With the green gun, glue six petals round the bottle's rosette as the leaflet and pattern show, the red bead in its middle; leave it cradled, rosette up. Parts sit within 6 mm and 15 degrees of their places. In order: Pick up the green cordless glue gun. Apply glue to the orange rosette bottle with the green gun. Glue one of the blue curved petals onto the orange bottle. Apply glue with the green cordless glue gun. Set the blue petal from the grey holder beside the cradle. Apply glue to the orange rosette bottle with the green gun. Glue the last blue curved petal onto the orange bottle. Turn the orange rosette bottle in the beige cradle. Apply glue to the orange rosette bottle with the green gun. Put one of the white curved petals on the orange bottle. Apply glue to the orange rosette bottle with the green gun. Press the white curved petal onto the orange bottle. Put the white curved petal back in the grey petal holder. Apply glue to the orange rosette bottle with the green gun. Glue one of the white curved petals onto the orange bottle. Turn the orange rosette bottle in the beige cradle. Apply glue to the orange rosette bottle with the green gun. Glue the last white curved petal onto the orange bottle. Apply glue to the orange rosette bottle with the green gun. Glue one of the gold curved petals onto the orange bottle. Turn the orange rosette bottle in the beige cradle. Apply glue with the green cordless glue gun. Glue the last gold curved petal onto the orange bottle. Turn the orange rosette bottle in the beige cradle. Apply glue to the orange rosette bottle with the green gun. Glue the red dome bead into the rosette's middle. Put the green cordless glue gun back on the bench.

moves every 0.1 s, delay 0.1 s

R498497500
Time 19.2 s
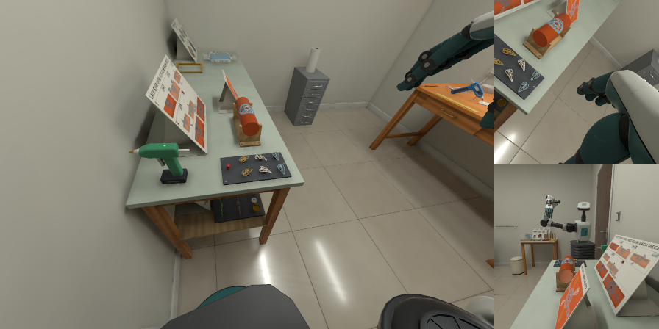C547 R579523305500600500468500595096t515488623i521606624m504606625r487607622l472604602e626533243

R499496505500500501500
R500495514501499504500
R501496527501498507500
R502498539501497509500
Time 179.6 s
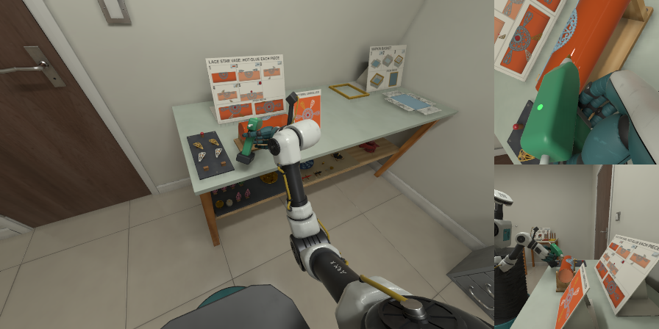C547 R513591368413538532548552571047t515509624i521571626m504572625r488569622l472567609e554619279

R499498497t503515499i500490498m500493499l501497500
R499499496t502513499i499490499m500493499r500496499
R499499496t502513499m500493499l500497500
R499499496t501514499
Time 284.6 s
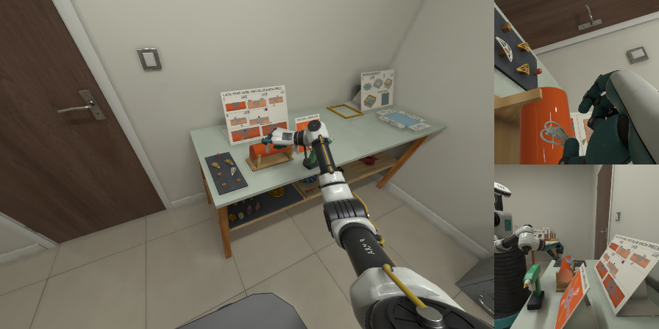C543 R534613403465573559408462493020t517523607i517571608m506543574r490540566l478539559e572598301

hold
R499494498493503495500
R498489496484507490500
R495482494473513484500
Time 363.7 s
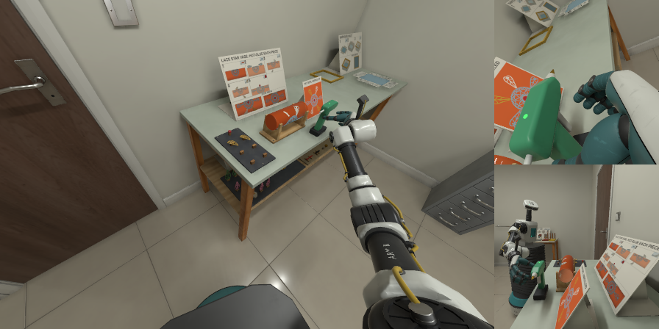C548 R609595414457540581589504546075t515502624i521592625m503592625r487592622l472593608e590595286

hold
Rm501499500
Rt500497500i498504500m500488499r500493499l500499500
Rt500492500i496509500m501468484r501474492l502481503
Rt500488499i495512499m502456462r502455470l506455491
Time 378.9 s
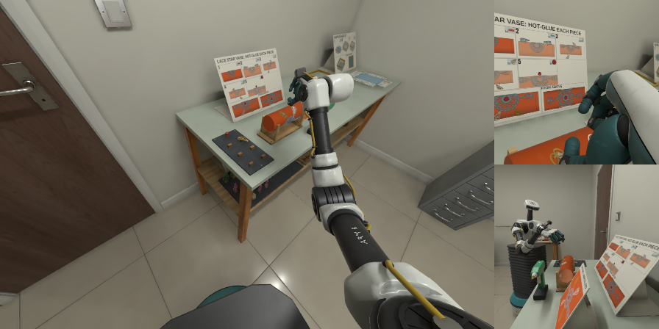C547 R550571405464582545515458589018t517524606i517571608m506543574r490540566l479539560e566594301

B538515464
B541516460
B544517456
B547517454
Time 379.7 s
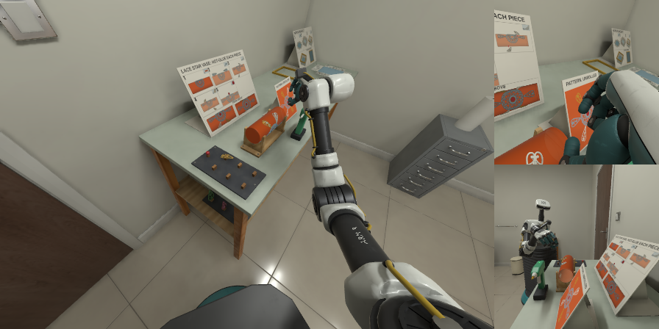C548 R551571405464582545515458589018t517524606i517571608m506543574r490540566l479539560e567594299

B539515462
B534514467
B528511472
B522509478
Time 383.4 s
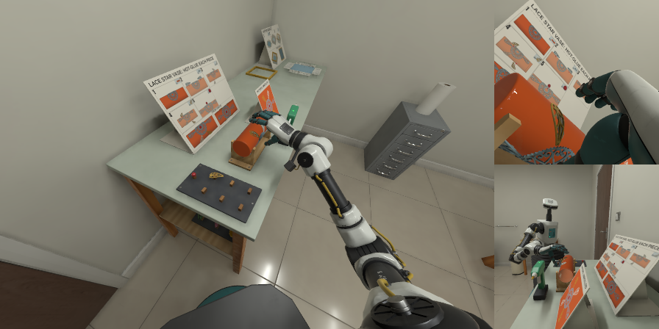C548 R521593373452561562443424530095t515492624i521602625m504602625r487602621l472601604e589611269

R495504503
Rl500501499
hold
hold
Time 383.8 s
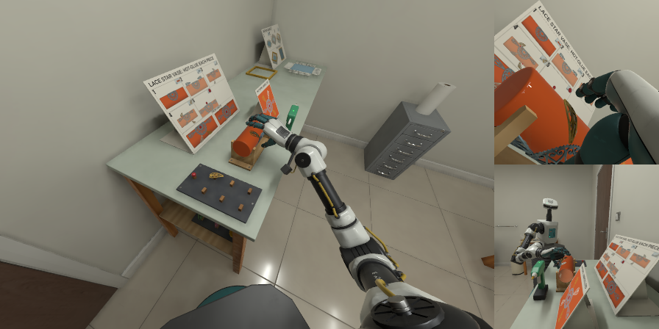C548 R520596374450560563442423528095t515492624i521602625m504602625r487602621l472600604e586613269

R498500501l500499501
R495502503
R492506507l500499501
R490507509t500503500i500496500m500497500r500497500l500499501
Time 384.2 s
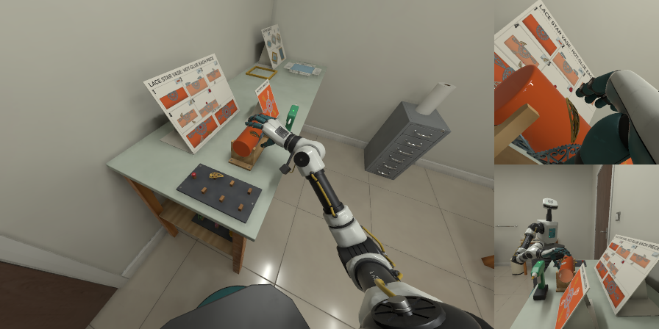C548 R519597375450560562442423528095t515492624i521602625m504602625r487602621l472600605e584614270

R491506508t500507502i500497501
R493504505499500500500t499502500i500498500
R497501502t500508501i500497500m500498500
R498499500t500516501i500492501m500496500r500495500l500496502
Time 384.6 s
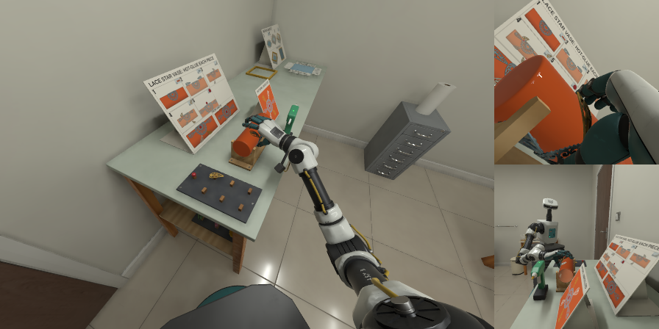C548 R516600379450561562442424529088t515496625i521598626m504599625r487599621l472599605e578616272

Rt501523501i500490501m500494500
Rt500517501i500494501m500496500
Rt500517501i500493501m500497501
R498495499
R499492499501500500500t500519499i500489500m500495500r500497500l500498501
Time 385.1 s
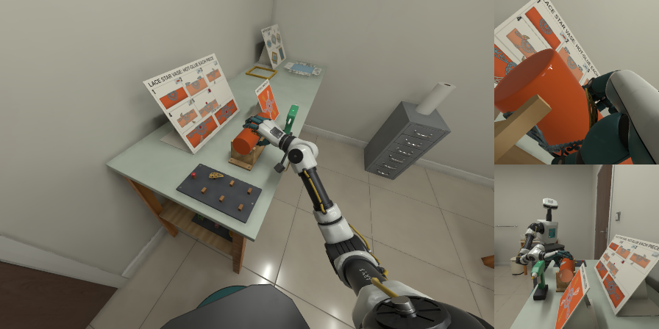C548 R516600379451561562442424529074t515505626i521593627m504594625r488595621l472595607e577616272

R499485500
R498479499
R499478499t503519499r500498500l500499500
R500483498i499488501m500494500
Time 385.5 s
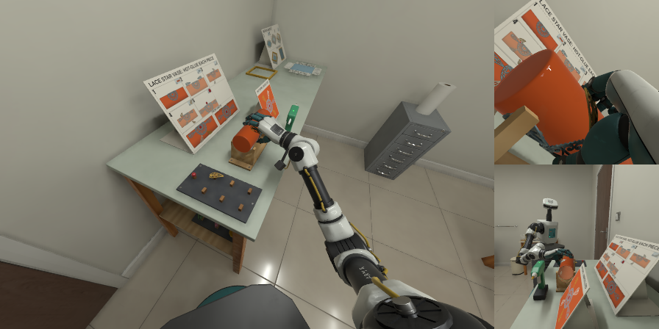C548 R516595379451561562442424528072t515506626i521593626m504594625r487592621l472593608e577615274

R500488499l500499500
hold
hold
R499498498
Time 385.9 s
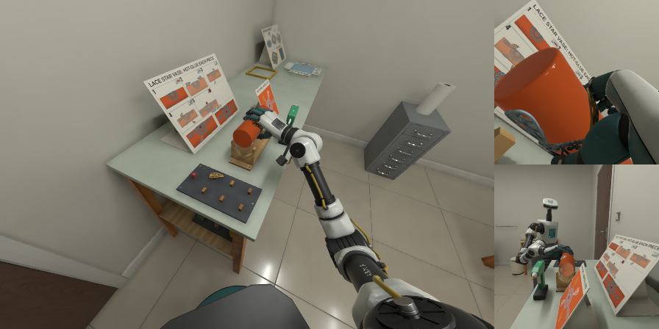C548 R516591379451561562442424529072t516506626i521593626m504593625r487592621l472592608e577614275

Rt499519499
R499498498500500499500
R498497499498500495500
R497496500496500490500r500497500
R496495500492500484500
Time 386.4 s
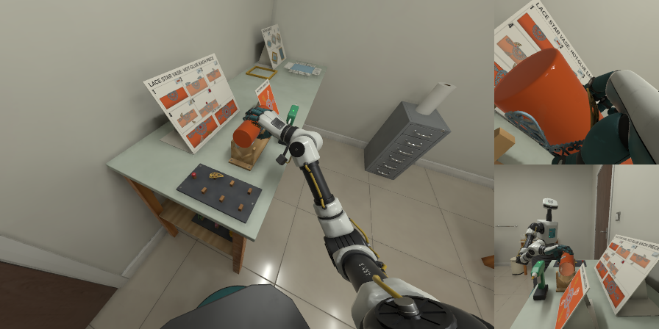C548 R515591379453564561439427530072t515506626i521593626m504593625r487592621l472592608e577614276

R495495500490501478500
R495495501489501475500
R495495501488500475500
R495496501488500475500
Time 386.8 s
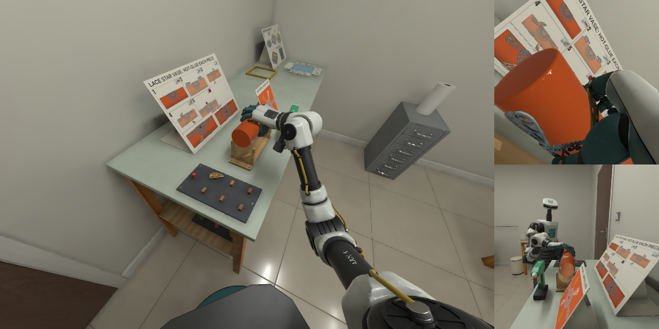C548 R515591380475582551421452539072t515505625i521593626m504593625r487591621l472592608e565612285

R495496501488500475500
R494497500488500474500
R494497500488500474500
R494498500488500474500
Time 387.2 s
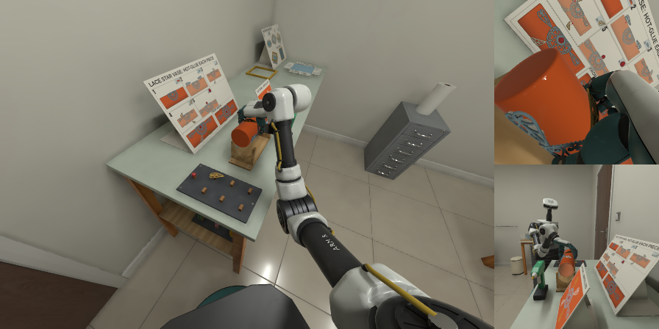C548 R514591380505593536411488544072t515505625i521593626m504593625r487591621l472592608e544603296

R494499501488500474500
R494500501488500475500
R495500501488500475500
R495500501488500474500
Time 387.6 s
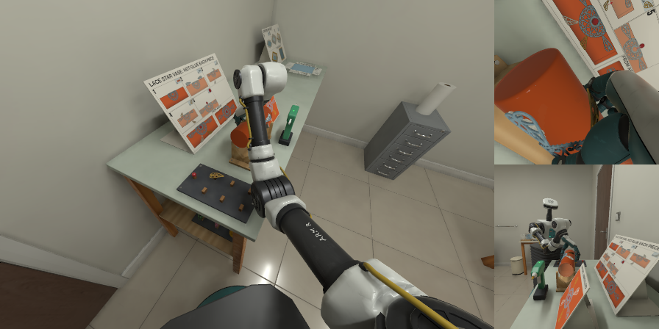C548 R514592380537591519413526543072t515505625i521593626m504593625r487591621l472592608e525590302

R495501501489500474500
R495502500490500476500
R496505500491500479500
R498511500493500485500
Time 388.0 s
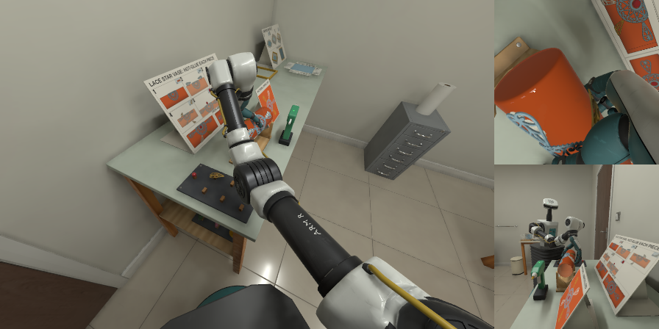C548 R513592380565575505428560536072t515505625i521593626m504593625r487591621l472592608e514577304

R499516499497500492500
R500520499t505520499i500490500
R499520499
R498517499500500500500t510522500i499495500m499498500
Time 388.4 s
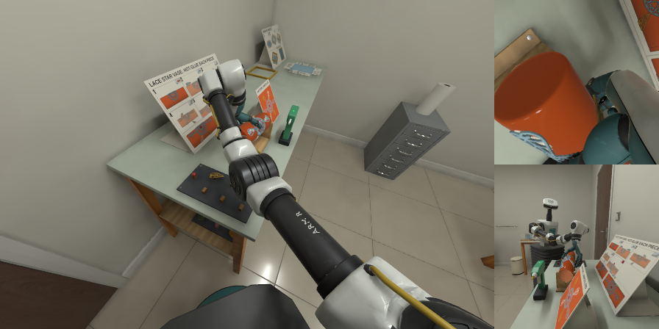C548 R514597381573568502435568533073t511502624i521588626m504591625r487590621l472592608e511573304

R497513498i499498500m499500500r500500501
R495509499i500501500
Rt502525500i500497500m500499500r500498500
hold
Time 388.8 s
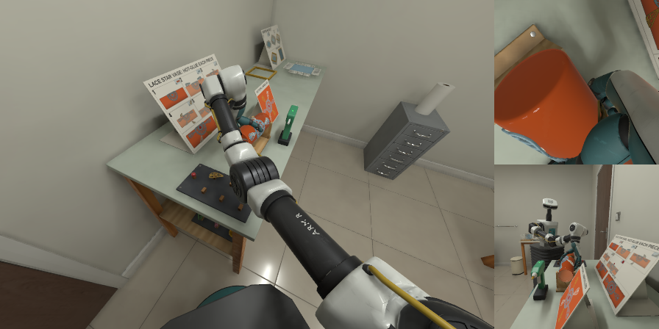C547 R514600381573568502435569532073t515500624i520586626m503590625r487591622l472592608e511575304

hold
hold
R499499500r500499500
hold
Rt501524500r500498500
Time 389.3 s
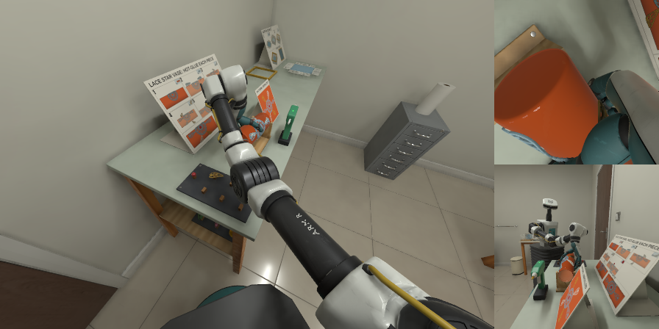C547 R515599381573569502435568532071t515501624i521586626m504590625r487591621l472592608e511576304

Rt500522500i500496500m500498500r500495500
R500498499
hold
Ri500495500m500497500
